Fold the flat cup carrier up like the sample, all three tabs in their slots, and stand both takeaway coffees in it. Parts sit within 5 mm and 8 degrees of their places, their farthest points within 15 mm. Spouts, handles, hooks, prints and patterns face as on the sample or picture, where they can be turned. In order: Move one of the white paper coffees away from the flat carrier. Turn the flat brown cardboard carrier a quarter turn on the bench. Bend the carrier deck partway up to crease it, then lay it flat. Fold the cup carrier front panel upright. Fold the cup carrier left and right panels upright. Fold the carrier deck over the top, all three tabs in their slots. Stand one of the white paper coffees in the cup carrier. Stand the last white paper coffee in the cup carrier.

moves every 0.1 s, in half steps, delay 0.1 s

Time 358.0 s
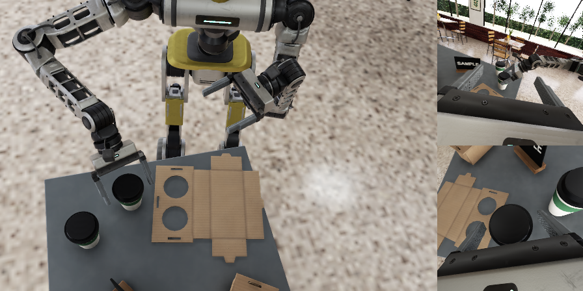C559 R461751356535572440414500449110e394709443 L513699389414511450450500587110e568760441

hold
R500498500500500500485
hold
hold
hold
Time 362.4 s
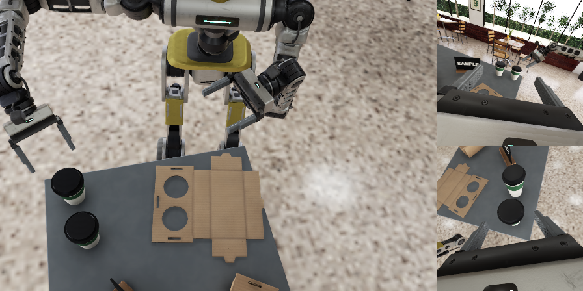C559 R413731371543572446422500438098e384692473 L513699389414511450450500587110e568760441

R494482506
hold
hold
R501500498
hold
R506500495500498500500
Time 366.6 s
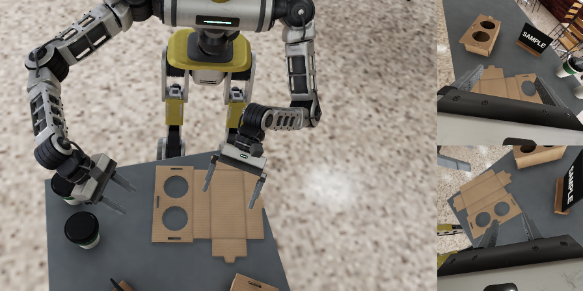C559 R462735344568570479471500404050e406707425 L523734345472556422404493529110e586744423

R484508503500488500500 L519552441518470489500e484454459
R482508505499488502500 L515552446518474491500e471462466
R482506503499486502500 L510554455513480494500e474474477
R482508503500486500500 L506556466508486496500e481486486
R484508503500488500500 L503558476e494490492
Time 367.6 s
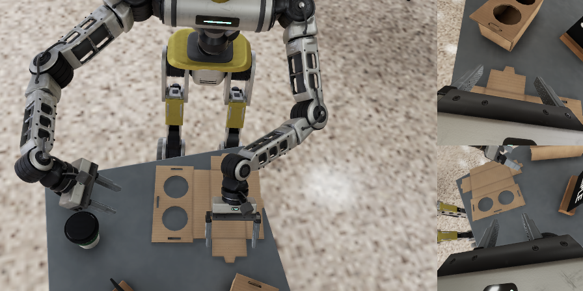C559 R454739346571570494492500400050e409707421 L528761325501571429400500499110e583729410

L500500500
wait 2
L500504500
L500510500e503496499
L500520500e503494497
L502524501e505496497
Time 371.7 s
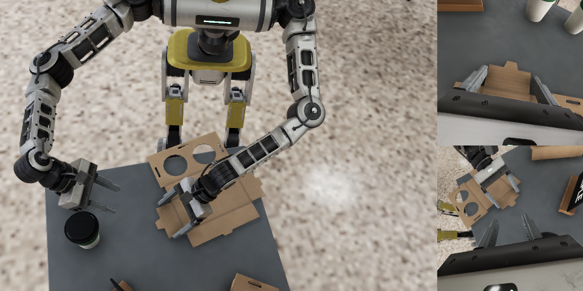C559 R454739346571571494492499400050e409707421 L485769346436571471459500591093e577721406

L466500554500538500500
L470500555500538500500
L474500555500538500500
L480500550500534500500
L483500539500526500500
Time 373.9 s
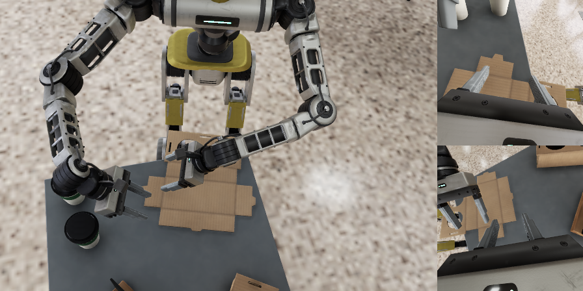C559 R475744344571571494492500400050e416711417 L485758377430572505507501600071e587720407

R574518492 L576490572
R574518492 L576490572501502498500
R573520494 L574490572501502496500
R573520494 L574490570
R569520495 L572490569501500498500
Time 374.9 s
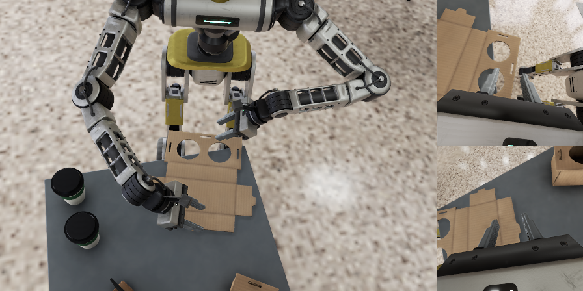C559 R509757342570571494492500400050e435717408 L520756412433574504507501600047e626716431

R500522500 L502528501501500498500
R500510500 L500514500
hold
hold
hold
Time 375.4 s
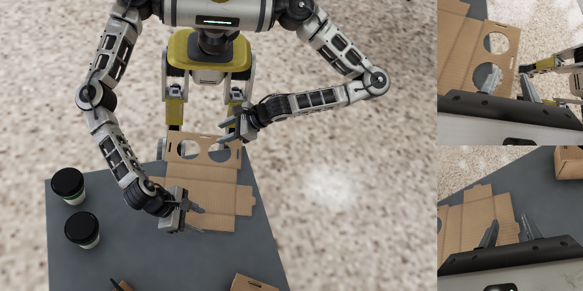C559 R509762342571571494492499400050e437719409 L521763413433574505508500600047e627717432

R502512501 L503514499
R502524501 L504526499
R502530501 L504530501
R502528501 L500526500
R502526501 L500518500
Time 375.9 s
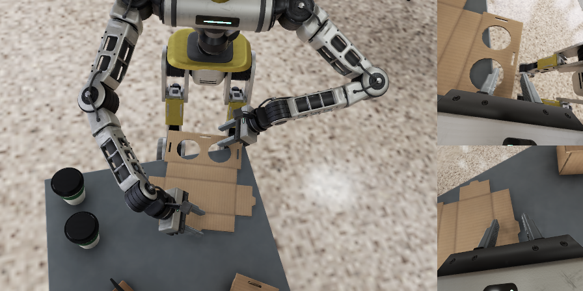C559 R509767342571571494492499400050e438721409 L522768413433574505508500600047e627719433

R498522499 L500510500
R498520499
R497520501
L501500498500500500475
hold
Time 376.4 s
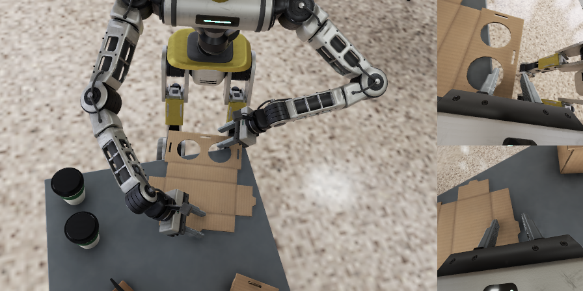C559 R510768341572569494492500400050e439722409 L522770413433574505507500600047e626720433

hold
hold
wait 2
L499484497509500499500
L499468496520500498500
L500454494528500498500
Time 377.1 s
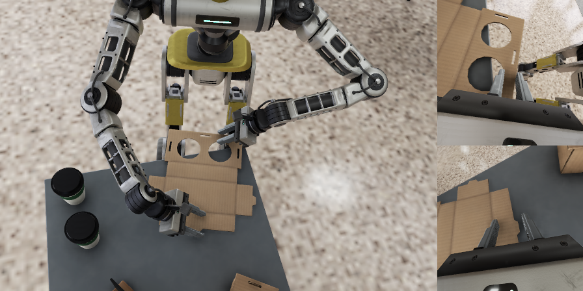C559 R510768341572569494492500400050e439722409 L522767413434574508507495600025e626719433

L499448489532500498500
L499442485537500497500
L497440482537500497500
L497440478537500497500
L498440474537498497500
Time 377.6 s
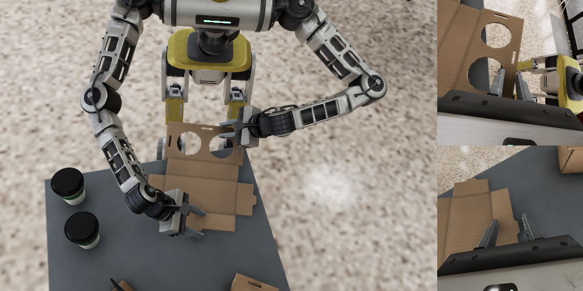C559 R510768341572569494492500400050e439722409 L522752410436569533508463593025e622715426

L497436470537498497500
L495432463537498497500
L496436461534500498500
L495446463530500499500
L496462472521498498500e476482478
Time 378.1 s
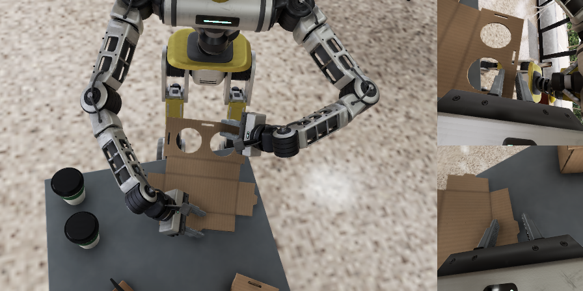C559 R510768341572569494492500400050e439722409 L521735401438556555507434575025e613712416

L497480484511498499500
L500508506492498499500
L501532523477498501500
L502548532468500502500
L502554532465500504500
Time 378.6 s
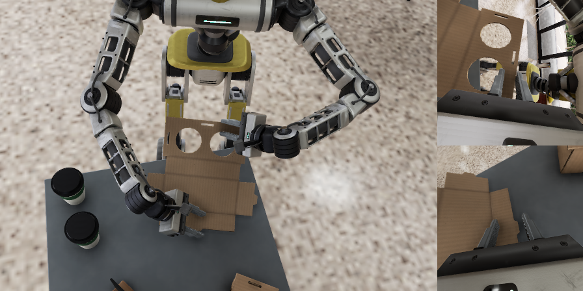C559 R510768341572569494492500400050e439722409 L521735402437558552506437577024e612710415

L503556530463500503500
L502558526463500503500
L503560522466500502500
R496518501 L503560518466500502500
R496512501 L502560513466500502500
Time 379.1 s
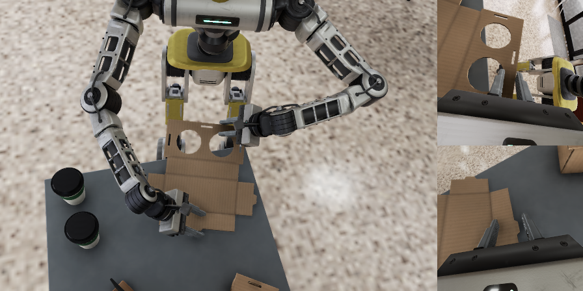C559 R510768342572569494492500400050e439722409 L522751410435570530508467594024e621713424

R496504501 L503560509468500502500
R498496499 L502558507470500503500
R500490500 L503554505474500502500
R500492500 L501542504481500500500
L501528503487498500518
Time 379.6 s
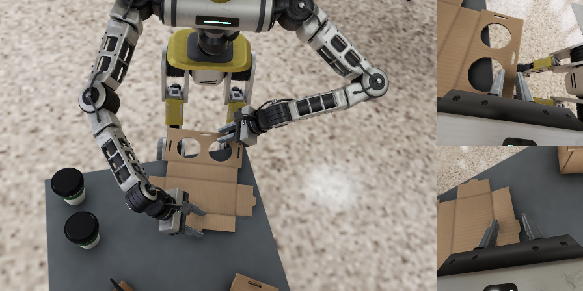C559 R509767342571570494492500400050e438722409 L522766412433574509508495600024e626718432

L501514503494500500500
hold
L500502500500500500500
L500500500
L500490500
L500478500
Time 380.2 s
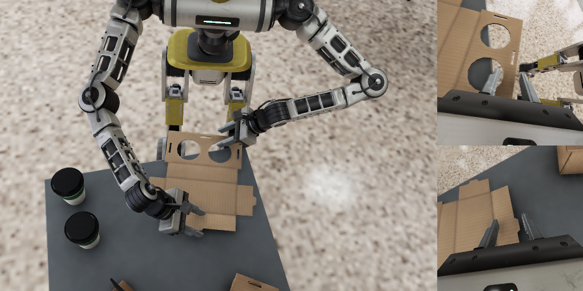C559 R509767342571571494492499400050e438721409 L522769413433574506508500600042e626719433

L500470500
L499468497500498500474
L495478488499492502500
R500500500 L491488474499486502500e498494493
L486492458499478504500e491498489
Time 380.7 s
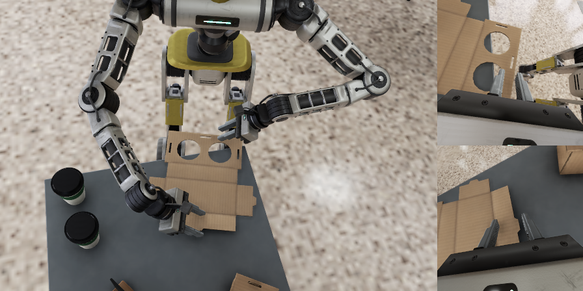C559 R509767342571571494492499400050e438721409 L522762411433574504505500600016e627717433

L483494442501472504500e486504485
L486498424501478504500e479506479
L488502412499490502500
L490504405
L491508403
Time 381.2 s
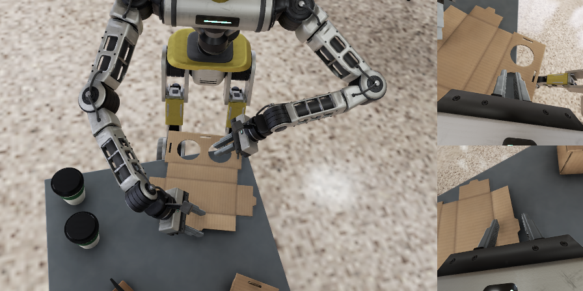C559 R509767342571571494492499400050e438721409 L518761394431572491488500599016e622718427

R499500497502500501500 L493514403
R499500496504500499500 L493520410
R501502496509500499500 L496528434
R501502498513500500500 L498536460
R501504498513500500500 L499536483
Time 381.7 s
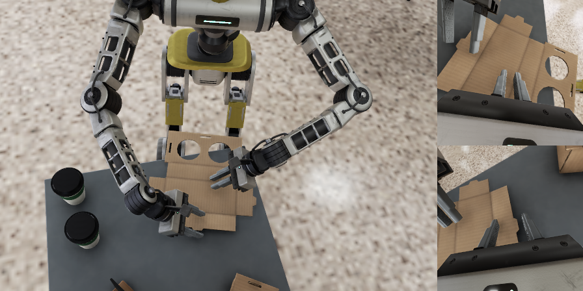C559 R509767341571570496492503400050e440721408 L516765370431572492488500599016e611720419

R500506500511500499500 L500528494
R500504500509500499500 L502526501501498498500
hold
hold
hold
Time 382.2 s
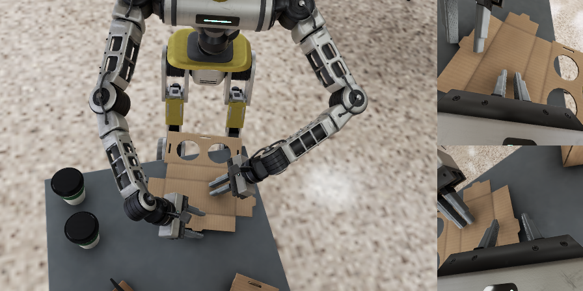C559 R509768341571570502492512401050e446719407 L516768368430571491487501599016e610722419

hold
hold
R499504497
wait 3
R501504503500498500500
R503504509500496500500
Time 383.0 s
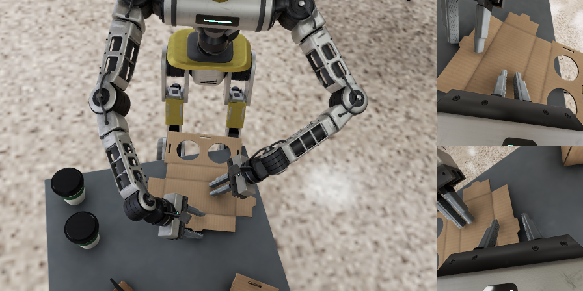C559 R509768341571570502492512401050e446720407 L516768368430571491487501599016e610722419

R502502513
R501500515
R501494511
R501490509
R503482511497498501500
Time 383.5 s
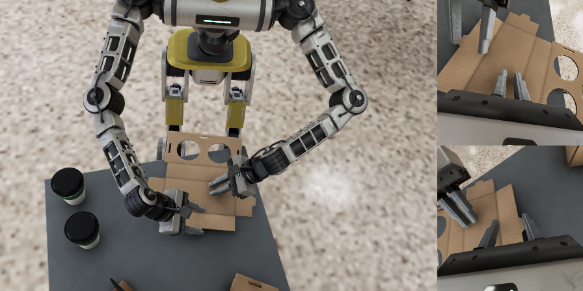C559 R509767344571570502493511401051e442721408 L516768368430571491488500599016e610722419

R502476513496498501500
R503472518496498501500
R503472522496498499500
R504472527496498499500
R503476530494500500500
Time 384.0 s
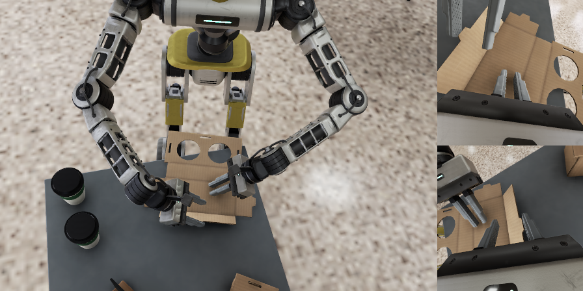C559 R510760348571571499493505400050e435719410 L516768368430571491488500599016e610723419

R505488531492500499500
R503500530492498499500
R500512532
R500522534
R497524537
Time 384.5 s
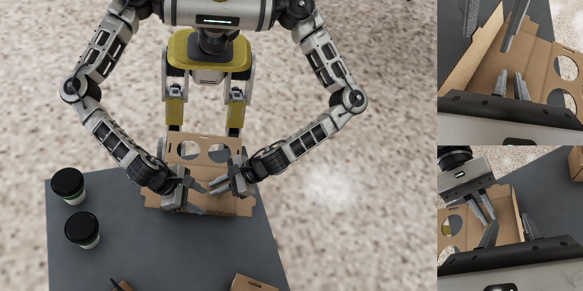C559 R510758355571570494493498400050e426720414 L516768368430571491488500599016e610722419

R497522537
R495528534
R495536530
R491542522
R491544514
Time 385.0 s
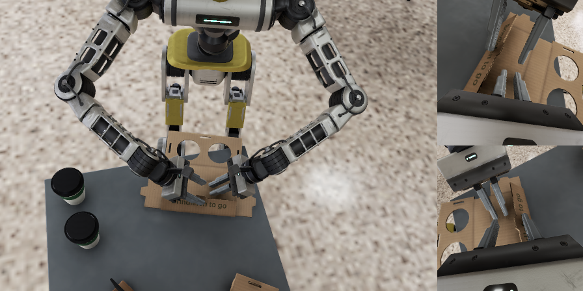C559 R510763363571570494493498400050e421723418 L516768368430570491488501599016e610723419

R494534506
R497524503
R498516499
hold
hold
hold
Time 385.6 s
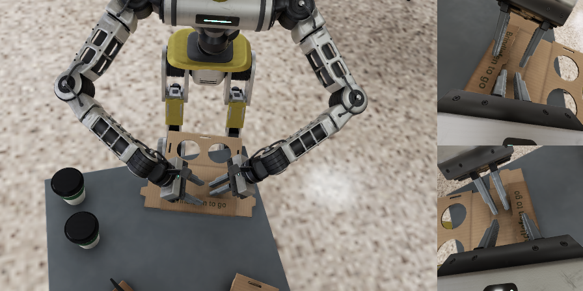C559 R509767365571570494493498400050e420725420 L516768368430571491487501599016e610723419

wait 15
R499498497503502503500 L503524499
R500482494 L503524497
R499472483 L501524496501498496500
R498472472 L503524497
R497480455
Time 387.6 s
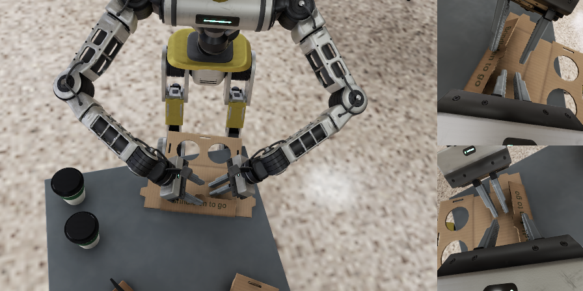C559 R508763363570571494492499400050e420723419 L516768368430570491487500599016e609723418

R496488440
R495494437
R495500444
R496502455
R497502463
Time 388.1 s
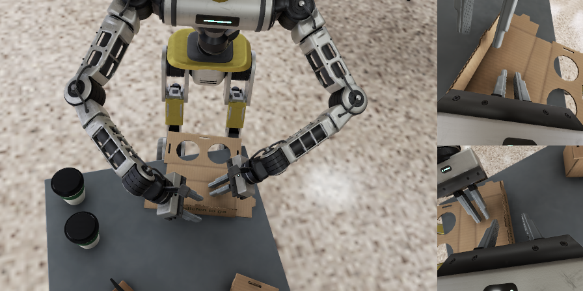C559 R507760348570571495493499400050e429720412 L516768367430570491487500599016e609723418

R498502474
R499500485
R494494494 L504518499
R487486500 L504510499502498494500
R475472507500502500500 L504496499502496494500
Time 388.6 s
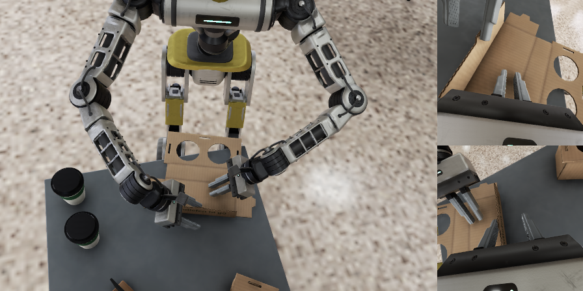C559 R506759344570571494493499400050e433719410 L516768367430571491487500599016e609723418

R467464512500506500500 L507484498501492496500
R464468514500514500500 L509476497500484500500
R465478512500522500530 L514480496499476502540
R465490510501528498500 L517490493500470500540
R467498511501534498500 L519494492500468500540
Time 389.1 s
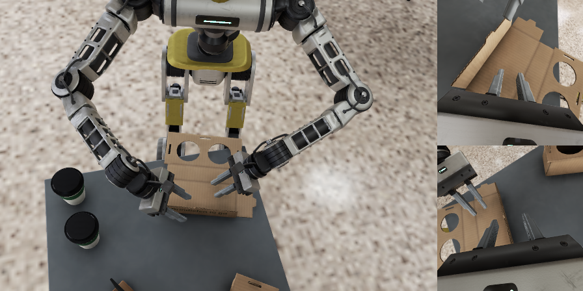C559 R497751347569571485480499402068e422716415 L518764366433571481473500596044e613720419

R467502511500538500500 L519494492501468503517
R467500511500538500500 L519494492501466503500
R467500511500536500500 L519494492502466501500e514494509
R467502511500538500500 L519492492502468501500
R467502511501538498500 L521492492499468502500
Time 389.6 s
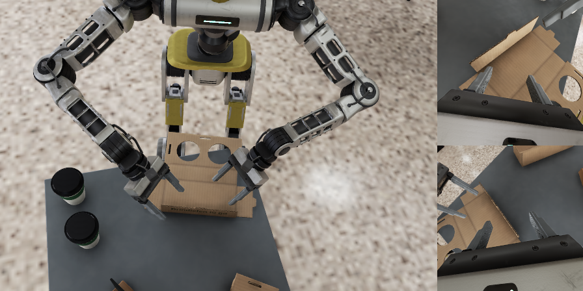C559 R488751350560571462448499415080e409715424 L524762364441571462445499583074e617718422

R465502510503538499500 L521496492499466502500
R465502510502538501500 L521494492501466503500
R465500510500538500500 L521494492502468501500
R465500512500538500500 L521494492502466501500
R465502512501538498500 L521494492499466502500
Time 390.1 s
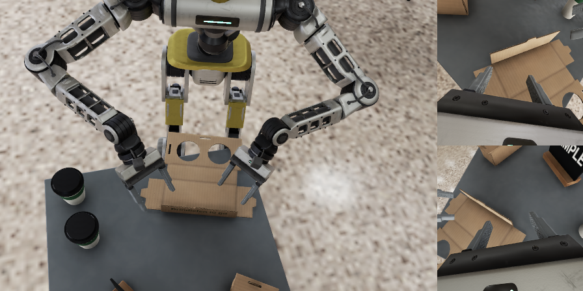C559 R479751353543570444421499439080e402714431 L530760362454571446422497562074e619721425

R469504513501538498500 L521492492499468502500
R474508515501538498500 L523494495501468503500
R486514517501538498500 L523494495502466501500
R496522520501538498500e513520494 L523496495502466501500
R502524520501538496500 L521494494499468502500
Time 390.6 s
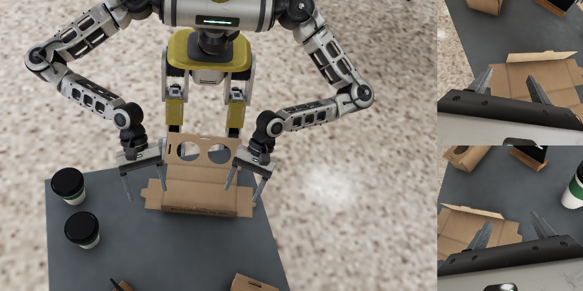C559 R472754357522570432405501470080e400717435 L536758360472571435406496535074e617725426

R504526520501536496500 L523494495500468500500e488504492
R503526522501536496500 L520502496500472500500e488504492
R503524522501534496500 L516508497500476500500
R503518516501526496500 L511516497502484501500
R503510509501516498500 L507516498502492501500
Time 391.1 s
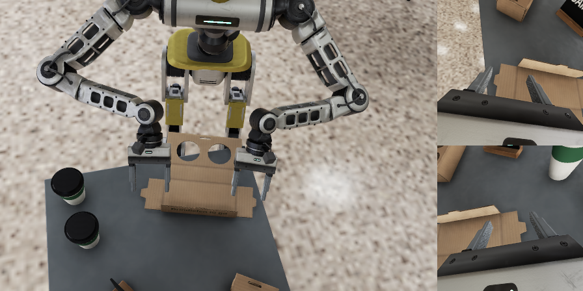C559 R473760363502570429400505502080e406725432 L541759359490570430401495510074e614727424

R501504504 L502510501
R501502503500502500500
hold
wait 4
R499500502
hold
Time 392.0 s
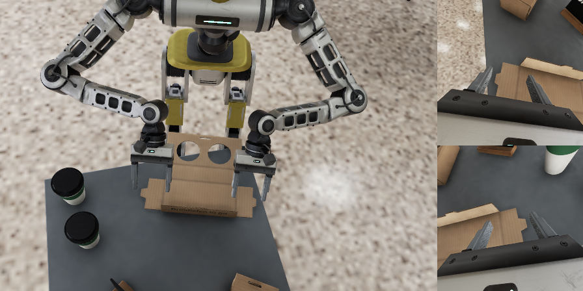C559 R473761364498570429400505508080e408727432 L541760359491571430400495508074e613728424

hold
hold
R501518496 L501518498500498500500
R501534492500498500500 L501534496
R502538494 L501540498
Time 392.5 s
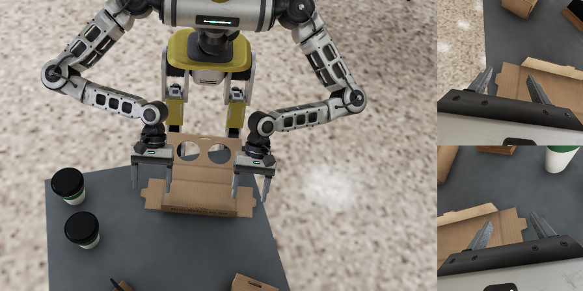C559 R473763363498570429400505508080e409727432 L541763359491571430400495507074e613729425

R504530499e500492494 L498532499
R511518499e504482482 L489520501
R516506497e509486480 L482508503
R521504498502500501500e515496480 L477502501500500500500
R524502497501498504500e522500478 L474502502499500496500
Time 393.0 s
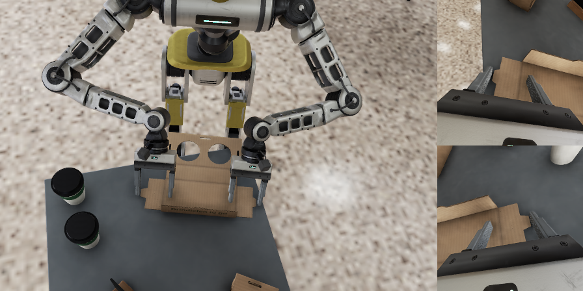C559 R475768363498570429400504507080e410726430 L540768359492571430400495506074e611732425

R526500498501498515500e531498468 L474498502499502483500e469484467
R529498501503496524500e542498461 L472496504500504475500e462470454
R529492503505494518500 L473492504500504481500e467478464
R526488504504494508500 L475490505501506492500
R524482503 L477484505
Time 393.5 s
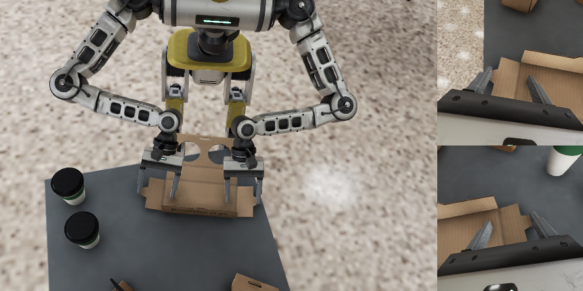C559 R476767362483569430401486509081e416725422 L539767358508569428401514503075e604728418

R522478503 L479480506
R520484502 L482484505
R512492502 L489492503502504507500
R482502505500496485500 L518498502501504515500
R452510506500496475464 L547504498503502524463
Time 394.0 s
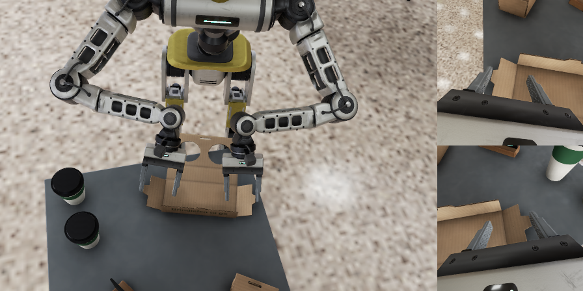C559 R478763362485570430401487508080e417723421 L538763358505570428401513506074e604726417

R451514503497500470500 L547512496503500530500
R472518502497500470500 L528520498502502532500
R489522501499500477500 L513522500502500528500
R497518501499500483500 L503518499502500520500
R500512500 L498510499501500511500
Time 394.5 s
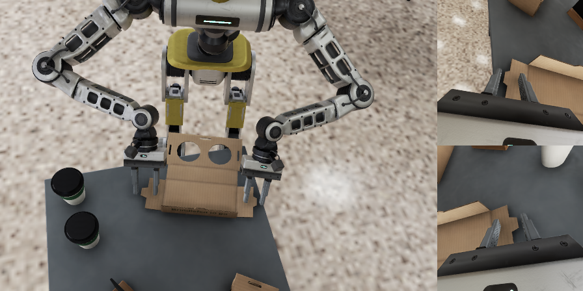C559 R469767363503570429401511507044e404722434 L546767358486570430401487506037e618726428

L500504500
hold
hold
R507502498 L496502501
R513504498500498500500 L490502499
R518502497 L485502500
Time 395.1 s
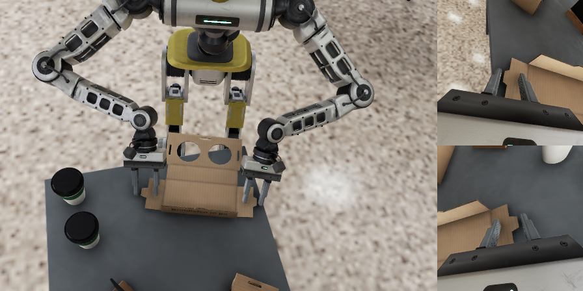C559 R470768363504570428401513507045e403723435 L545768358484570430401484506037e619727429

R518500497 L483500501
R516494497 L487492500
R515484499e504492489 L487484502
R518472502499498502500e508488482 L482476503499502496500
R521468500500498506500 L478474503500502487500
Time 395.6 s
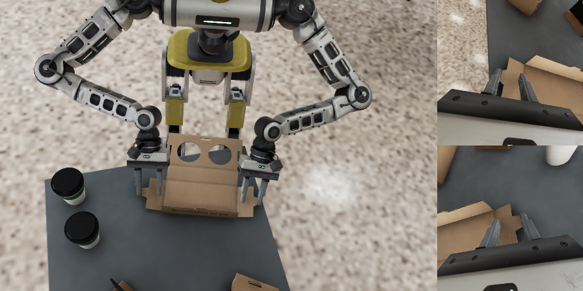C559 R472766363503570429401512507045e405723433 L544766358486570430401486505038e617727427

R528466498500498506500 L474470502499502489500
R532464498501498504500 L470470503500502494500e477486472
R538466499501498504500 L465472504501502496500
R540476498500498506500 L465480504500502494500
R539500498502498507500 L465496504501502492500
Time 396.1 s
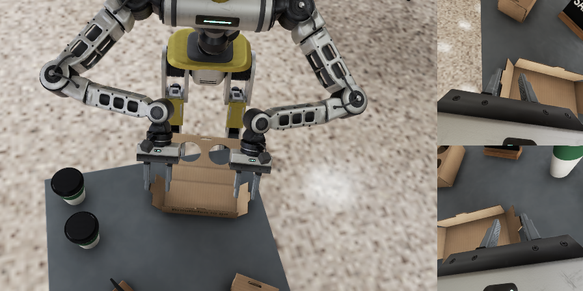C559 R479757362498570429400504507045e411721425 L537758359493571429400495506037e611725420

R537522497502498507500 L466512502501502492500
R537528497501496504500 L468520502499504496500
R536522499499490502500 L469520505500510500500
R533514502500478500500 L468516507500522500500
R530512505500468500500 L470512507500532500500
